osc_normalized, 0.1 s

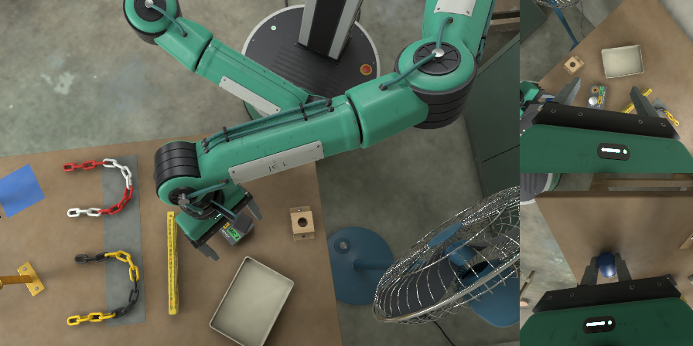R 534 90 818, 23 -24 -94, 72 69 0, 31. L 765 106 1053, 16 44 -89, 94 -34 0, 96. Camera 790 172 1801, -19 -10 -98, -45 89 0

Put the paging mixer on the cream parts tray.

[0.001, 0.000, 0.024, 0.000, 0.000, 0.000, 0.61, -0.002, -0.003, -0.013, 0.000, 0.000, 0.000, -0.75]
